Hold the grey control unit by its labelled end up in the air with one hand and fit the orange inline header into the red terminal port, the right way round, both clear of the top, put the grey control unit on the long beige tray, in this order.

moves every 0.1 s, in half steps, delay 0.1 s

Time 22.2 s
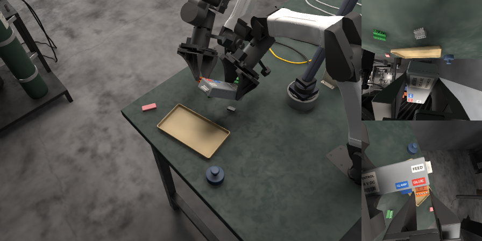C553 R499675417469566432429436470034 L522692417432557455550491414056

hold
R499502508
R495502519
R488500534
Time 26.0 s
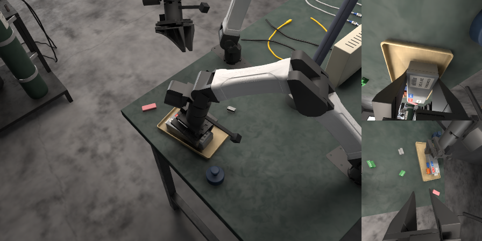C553 R490676450499581441444450434034 L497715391480596520436502423056

L496504501
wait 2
L497502502502500499519
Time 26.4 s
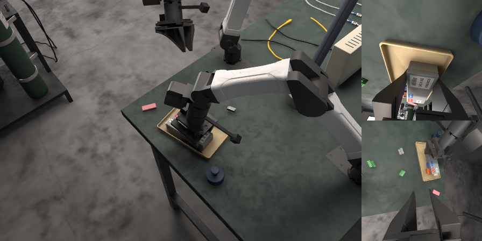C553 R490676450499581441444450434034 L497715391479596520436502423056

L498500501
hold
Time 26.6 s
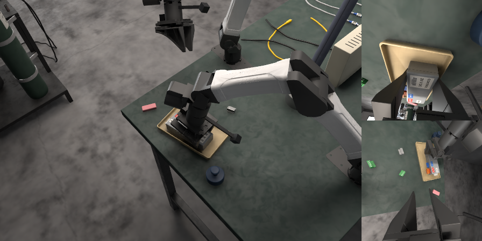C553 R490676450499581441444450434034 L497715391479596520436503423068

hold
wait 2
L497482500
